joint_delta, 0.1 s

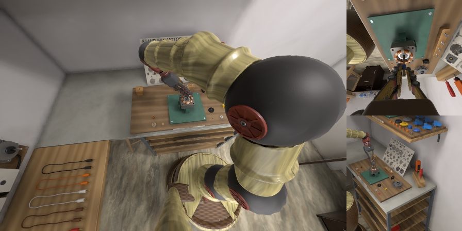R joints -36 0 20 96 -31 85 -51, 456 132 182, 4 -60 -80, 100 8 -1, 13. Torso joints 24. Camera 39 196 677, 47 1 -88, 3 -100 0

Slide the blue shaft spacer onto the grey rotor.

R500503515512499471515496
